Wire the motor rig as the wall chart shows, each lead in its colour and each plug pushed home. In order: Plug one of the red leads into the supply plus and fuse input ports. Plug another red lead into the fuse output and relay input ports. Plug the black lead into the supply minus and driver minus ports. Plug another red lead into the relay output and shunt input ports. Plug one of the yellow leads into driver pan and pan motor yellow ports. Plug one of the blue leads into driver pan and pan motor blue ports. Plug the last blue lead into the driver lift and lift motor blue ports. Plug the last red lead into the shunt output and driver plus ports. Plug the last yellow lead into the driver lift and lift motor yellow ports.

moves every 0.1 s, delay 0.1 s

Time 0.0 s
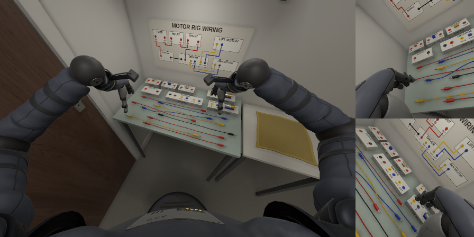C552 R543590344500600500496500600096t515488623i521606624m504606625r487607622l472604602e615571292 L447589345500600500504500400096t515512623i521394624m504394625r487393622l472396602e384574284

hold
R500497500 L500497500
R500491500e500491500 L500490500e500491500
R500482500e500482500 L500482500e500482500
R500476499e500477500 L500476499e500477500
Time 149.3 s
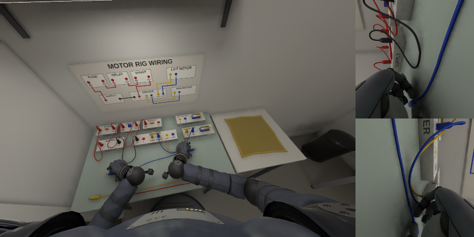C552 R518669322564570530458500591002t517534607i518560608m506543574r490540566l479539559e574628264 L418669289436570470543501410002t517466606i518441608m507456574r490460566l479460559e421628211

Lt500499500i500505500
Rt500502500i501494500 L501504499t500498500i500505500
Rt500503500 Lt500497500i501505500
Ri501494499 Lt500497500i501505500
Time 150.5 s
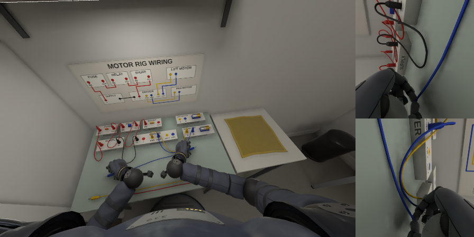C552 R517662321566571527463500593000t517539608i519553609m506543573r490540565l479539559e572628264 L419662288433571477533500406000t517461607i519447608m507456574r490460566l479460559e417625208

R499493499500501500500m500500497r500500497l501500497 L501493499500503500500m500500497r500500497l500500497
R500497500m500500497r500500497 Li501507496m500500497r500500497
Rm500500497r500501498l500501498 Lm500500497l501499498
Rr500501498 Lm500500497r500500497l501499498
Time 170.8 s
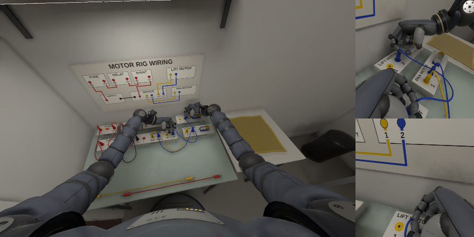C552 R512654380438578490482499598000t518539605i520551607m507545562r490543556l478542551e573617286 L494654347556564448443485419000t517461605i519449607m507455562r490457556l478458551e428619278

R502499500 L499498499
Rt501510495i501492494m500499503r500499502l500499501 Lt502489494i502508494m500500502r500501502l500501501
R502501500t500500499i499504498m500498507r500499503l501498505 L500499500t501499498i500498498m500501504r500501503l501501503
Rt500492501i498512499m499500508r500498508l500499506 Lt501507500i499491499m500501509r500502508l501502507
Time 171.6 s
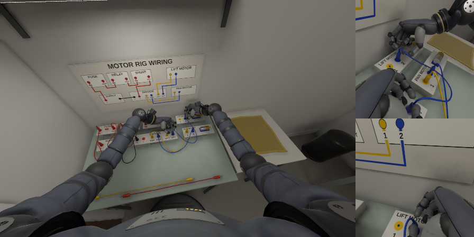C552 R513654378438578489482500598009t517529608i518562607m506544572r490541563l479539559e574617284 L494653345556564447443484420006t518469607i518437608m507457570r490459563l478460557e427619277

Rm500500502r500500502 Li500501500r500500502
Rr500500502 Lr500500502l501500501
R501498503i499505501
Rm500500501r500499501 L499500501r500501501l501500501
R502497503
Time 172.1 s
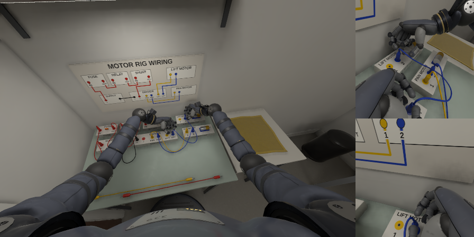C552 R513654378438578489482500598008t518530606i518563608m506544574r490541566l479539559e574617284 L494653345556564447443484420005t517468607i518438608m506457574r490459566l479461559e427619277

R504494504500501498500 L497496503502500502500
R506491504501501495500 L495492505505500505500
R508487505502500493500 L493488507506500507500
R509485505502500492500 L492485506506500508500
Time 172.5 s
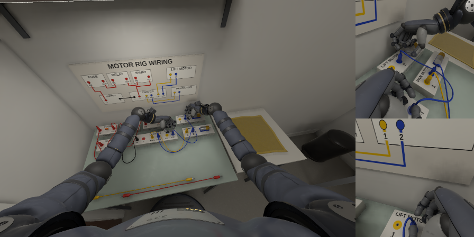C552 R515652378442581490483500598009t518530606i518564608m506544574r490540566l479539559e576616284 L492650347553569451444485419005t517468607i518438608m506457574r490460566l479461559e425618277

R509482504502500491500 L491482503506499509500
R509479502502499491500 L490479499505497510500
R508472497502499490500 L489475493503494513500
R507467490502499488500 L488474486502493515500
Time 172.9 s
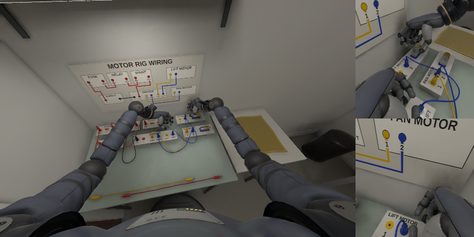C552 R519643378455589493482499598010t518530606i517567608m506544574r490540566l479539559e579614286 L487641347542581459451482415005t517468607i518438608m506457574r490460566l479461559e419616277

R508473476503498487500i500499500 L488479479501492516500
R509482463504498486500i500497499 L489487475501491516500
R510492456504498487500 L490494472501491516500
R510499455503498487500e524503479 L490498471501491516500
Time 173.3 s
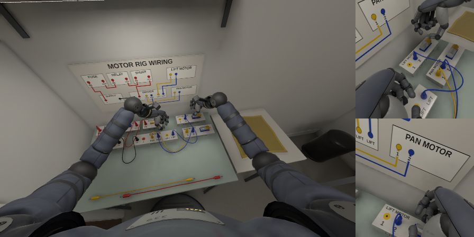C552 R523635367472596497480497598010t517530606i517565608m506544574r490540566l479539559e588614281 L482635339529589465465476409005t517468607i518438608m506457574r490460566l479461559e412615274

R509503455502497488500i500499500 L490501470500491517500
R510503455503497488500i500499500 L490502469500491517500
R510503455503498487500 L491502470500492516500
R510505455503498487500 L491502469500492516500
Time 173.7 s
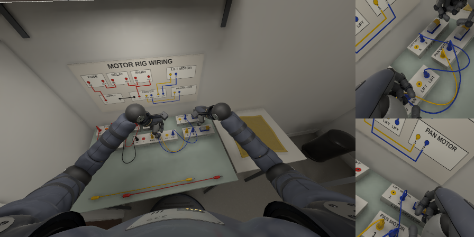C552 R529636345492600502476496597009t517530606i518564608m506544574r490540566l479539559e597615271 L476635324509595469487471405005t517468607i518438608m506457574r490460566l479461559e410615272

R510507455503498487500 L490503469500491517500
R510509456503498486500 L490503469500491517500e502500502
R509509460503498486500 L492504471500493515500e489482517
R508510465503498487500 L491505473500494514500e475457537
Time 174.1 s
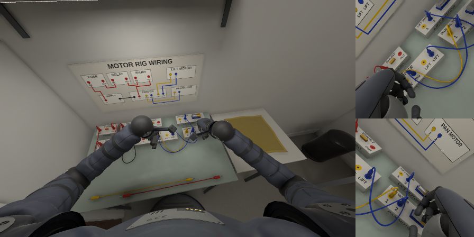C552 R534638329509599507473496596009t517530606i518564608m506544574r490540566l479539559e602616262 L472636313493595470505471405005t517468607i518438608m506457574r490460566l479461559e408613274

R507512468503499487500 L488507472500493514500e476441548
R508513468503499486500 L485509470500492515500e488439548
R509514466503498486500 L482511467500492515500e503441545
R510515464503498486500 L480515462500493516500e516448542
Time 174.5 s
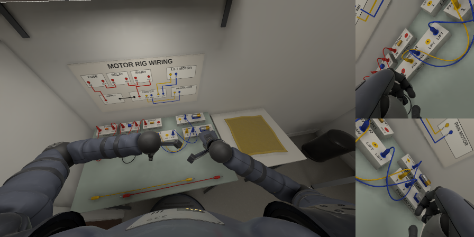C552 R538643315528595512470497595009t517530606i518564608m506544574r490540566l479539559e605617254 L467639300476593471520475405005t517468607i518438608m506457574r490460566l479461559e403589293

R510515463504499485500 L476518459500492517500e529459537
R510515462504499484500 L474520458501492518500e539474531
R510516462504498485500 L474520458501492518500e546488524
R510516463503498485500 L474520457501493518500e548500517
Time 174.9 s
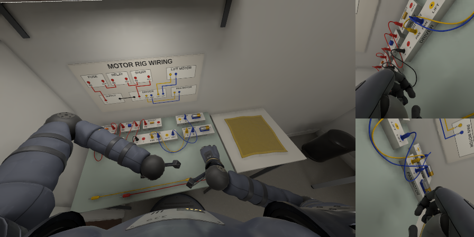C552 R544650297550584520467498594009t517530606i518564608m506544574r490540566l479539559e606618245 L454647280456584469538486408005t517468607i518438608m506457574r490460566l479461559e418577306

R509516467503499486500 L476520460501493517500e544512508
R506518475503499488500 L480522467501493515500e536520500
R503520484503499491500e494504484 L485523476500494513500e527522496
R501518493502500494500e493504484 L492521487500496509500e517519494
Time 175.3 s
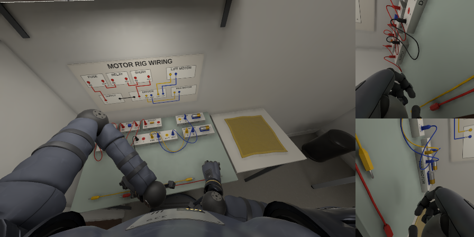C552 R547656287563574524465499594009t517530606i518564608m506544574r490540566l479539559e604619238 L445655267443575467547497412005t517468607i518438608m506457574r490460566l479461559e433584307

R501514497500500496500e494503489 L498517496500498506500
R500507499 L501510500
R500502501
L500500500
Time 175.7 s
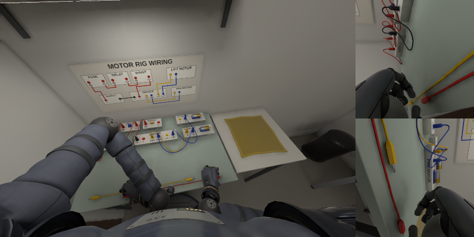C552 R547661286566571525465500594009t517530606i518564608m506544574r490540566l479539559e603620235 L444661264438570465549500413005t517468607i518438608m506457574r490460566l479461559e436588306

hold
hold
hold
R500499499
R500498498
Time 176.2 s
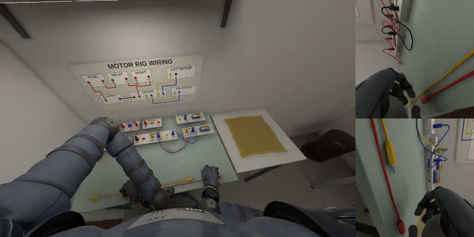C552 R547661286566571525465500594009t517530606i518564608m506544574r490540566l479539559e603620235 L444661264438571465549500413005t517468607i518438608m506457574r490460566l479461559e436588306

R500498498
hold
hold
R500506500500501500500 L501507500
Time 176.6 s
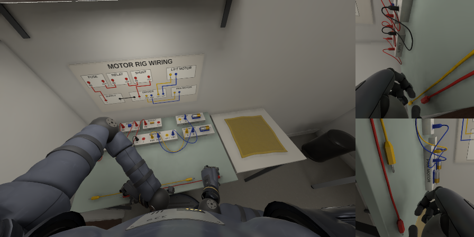C552 R547661285566571525465500594009t517530606i518564608m506544574r490540566l479539559e603620235 L444661264438571465549500413005t517468607i518438608m506457574r490460566l479461559e436588306

R500513500500502500500 L501513500
R500516500 L501515500500501500500
R500515500500501500500t500504500i500496500 L501515500t500496500i500504500
R500513500i501495500 L501514500i500505500
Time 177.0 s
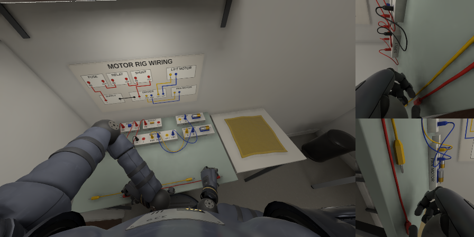C552 R548667285567570523467500594006t517532607i518562608m506544574r490540566l479539559e602621234 L445668265438570465549500413003t517466607i518439608m506457574r490460566l479461559e437591304

R500511500t500504500i501495500 L500511500t500496500i500505500
R500506500i501495500 L500506500i501505500
Rt500502500i500495500 Li501505500
R500503499 Lt501499500
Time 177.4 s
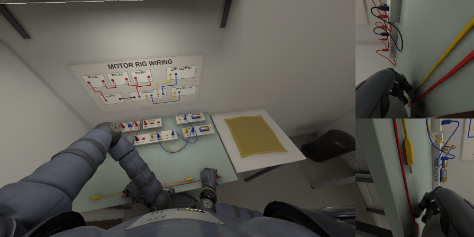C552 R548669286567571523467499595001t517535606i518558608m506544574r490540566l479539559e601621234 L445669265438570466549501413000t517463607i518442608m506457574r490460566l479461559e437592304

R500503499t500502500i500495500 Lt501498500i501505500
Rt501503500i501495500 Lt501497500i501505500
Lt501497500
Rt501503500i501495500 Lt500496500i500501500
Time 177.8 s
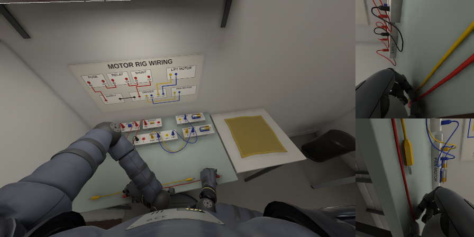C552 R547669286567571524467499595000t517537606i519555608m506544574r490540566l479539559e601621234 L444669265438571466549501413000t517461607i519443608m506457574r490460566l479461559e437592304

Rt501500500 L501504498t500496500
R500498497499501500500t500498500i500495500 L502499498499502499500
R500492496499502500500 L503492498499505500500t501496500i500501500
R499484498500503500500i501495499 L503485498500507500500t500496500e509494504
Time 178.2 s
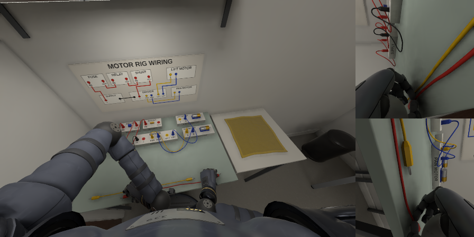C552 R547667285567571522469500595000t518535607i519551608m506544574r490540566l479539559e601621233 L445667264437571468546500411000t517458607i518442609m506457574r490460566l479461559e438592304

R498479498500504499500t500504498i500498498m500500499e493504495 L503480498500508500500t500495499i500500499e512490506
R498482498500504499500t501507497i501496497m500500497r500500498l500501498e492504491 L502482498500507500500t501498498i501504498e513489506
R499487498500503500500t501510496i501495496r500500497l501500497e493503490 L501487499500505501500t501496497i501507497m500500498r500500498l500500498e512491505
R499493499t500507497i501495497m500500497r500500497l501501497 L501494500t501495496i501509496m500500497r500500497e508495503
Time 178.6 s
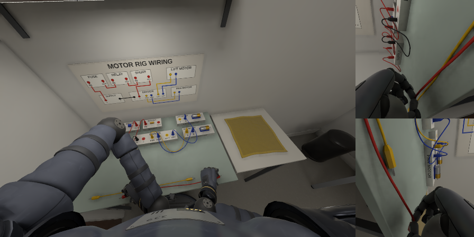C552 R547660284568571518474500597000t518537606i519550608m506544572r490540564l479539558e598623230 L446660264434571474537500407000t517456607i519443608m506457574r490460566l479461559e443588306

Rt500506498i500496498m500500497r500500497l501501498 L501498500m500500497l501500497
Ri501496497m500500497r500500497l500500498 Lm500500497r500500497
Rt500507497i501495497m500500497r500500497l500500498 Lt501494496m500500497r500500497l501500498
Rt501507496m500500497r500500497l500500498 Lm500500497l500500498
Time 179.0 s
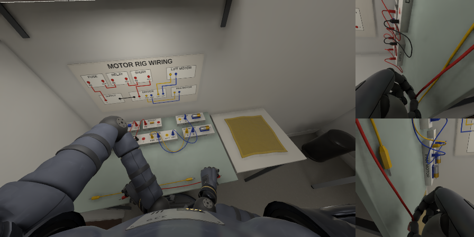C552 R547659284568571518474500597000t518537607i519551608m507544569r490540561l479540555e598623230 L446660264434570475536501407000t517456607i518443608m506457569r490460562l479460556e444588307

Rt501508496i501493496m500500497l500501498 Lm500500497r500500497l500500498
Rm500500497r500501498l500501498 Lm500500497l500500498
Rm500500497r500501498l500501498 Lm500500497r500499497l500499498
Rl500501498 Lm500500497l500499498
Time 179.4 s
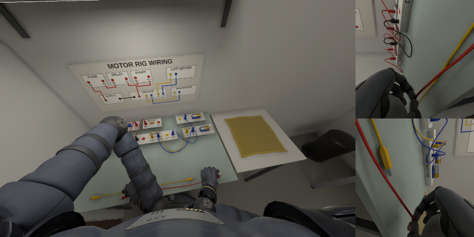C552 R547659284568571518474500597000t518538607i519551608m507544565r490541558l478541552e598623230 L446660264434570475536501407000t517456607i518444608m506456566r490460559l479460553e444588307

R500500501t501509495i502492495m500501498r499501499 L499500501500500499500t501492495i501508496m500499498
R496496505499500503500t501511494i502490494m500501500r499502500e497501495 L499497507502499498500t502487491i503512492r500499499l500499499
R492492511498499506500t501512493i502490493m500500501l500500501e493503492 L498493514504498496500t502485490i503515491
R487487518497499510500 L497489523506496493500m500499499r500499499l500499499
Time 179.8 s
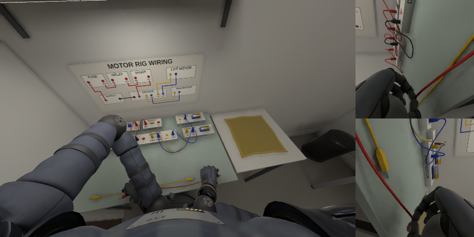C552 R544657287564575517473501596000t518538607i520551608m507545564r490543557l478542552e596623228 L446658268438574476538502408000t518456607i519444608m506456564r490459557l478459552e442585308

R484483525495499513500t501513492i502489492 L495485530508495491500r500499499
R480480530494498516500i502488492 L494483536510494489500t503485489i503515490e465468506
R479479531494498517500t501514492 L494482538511493488500r499499499e457469502
R478478531494498517500t502515491i503487491 L494481539512493488500e459467500
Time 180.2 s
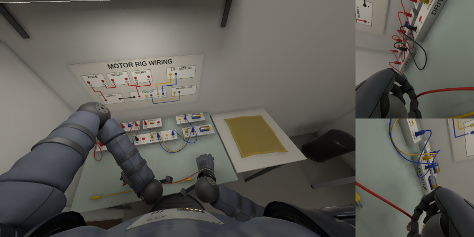C552 R535650299544589511471503596000t518538607i520550608m507544564r490543558l478542552e591626235 L444651284453586483548509413000t518456607i519444608m506455563r490458556l478458551e427571310

R478478531494498518500r500500499 L494481539512494488500
R478479531494498518500t502516490i503486490m500500499l501500499 L494481539512494488500
R478480531494498518500t501513492i502489492m500501499 L494482538511493488500
R474482530494498517500t501508495i502493495m500501498r500501499l500500499 L495483536511493488500
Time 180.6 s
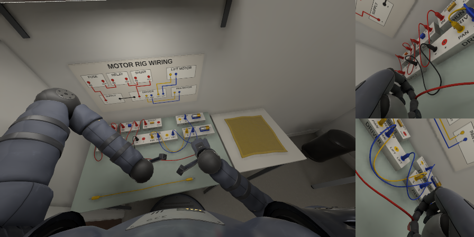C552 R525642311522597504468503595000t518538607i519550608m507545564r490543557l478542551e583629247 L442644299468595493557513419000t518456607i519444608m506455563r489457556l478458551e412557308

R470483529494498517500t501509495i502492495e480501531 L496484534512493488500e465487484
R466486527494499518500i502493495e480499530 L498486530512493488500e466497481
R463488525494499518500i502492495r500500499 L499488526511493488500e468505480
R459490524494498518500t501511494i502491494e476498525 L500489522511494488500e474504482
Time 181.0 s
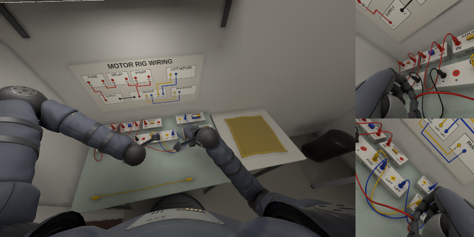C552 R508635323493600493464504593000t518538607i519551608m507545562r490543556l478542551e573629259 L442638314488599508569515429000t518456607i519444608m506455563r489457556l478458551e398555300

R456491523494498517500t501513493i502489493e487492532 L500490519512494488500e478506483
R455492523494498517500t502514492i503488492e497487536 L502491518512493488500t503484489e480510484
R455493523494498518500t502515490i503486490e500484536 L503492516512493488500e482514484
R455494523494499518500t502517489i503485489e500483534 L503493515512493488500e485515484
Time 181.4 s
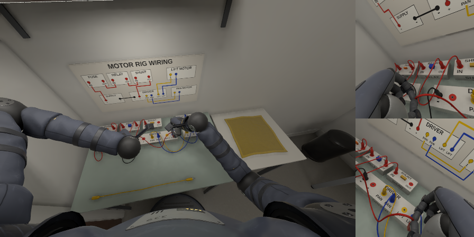C552 R489632332472595485460503592000t518538607i519551608m507545562r490543556l478542551e569624274 L443634322502597523577513438000t518456607i519444608m506455563r489457556l478458551e390559294

R456495524494499517500e498481532 L503494513512493488500e488513487
R461499528495499516500e497480530 L504495513511493488500e490513488
R468506534496499514500e490486523 L504497513511494488500e491517488
R479513538497500511500e485491516 L504500513511494488500e493520487
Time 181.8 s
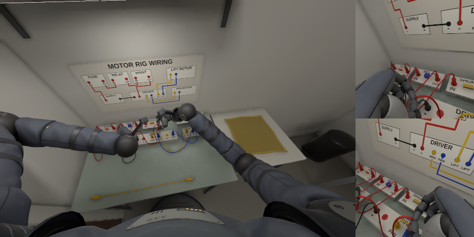C552 R470631346450583475458501591000t518538607i519550608m507545562r490543556l478542551e566616287 L446632329517589542586508449000t517456607i519444608m506455563r489457556l478458551e385565288

R489517539498500508500 L504505513511494488500e495523487
R495520539499500505500 L505514512510494489500e499529488
R498522538499500504500 L505523511509495491500e502533488
R499521533 L504526510506497494500e504532488
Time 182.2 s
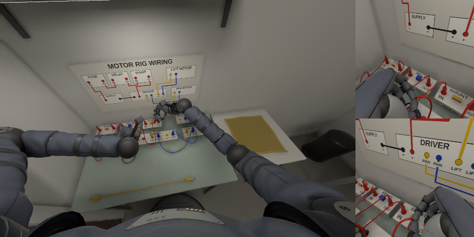C552 R467638360444579473457501590000t518538607i519550608m507545562r490543556l478542551e559612293 L448637334525580554590502456000t517456607i519444608m506455563r489457556l478458551e385577283

R500519526500501502500 L502524509504498497500e504527489
R500517517 L501520508e504521491
R500515510 L500515506e503515493
R501509505 L500508504e501508496
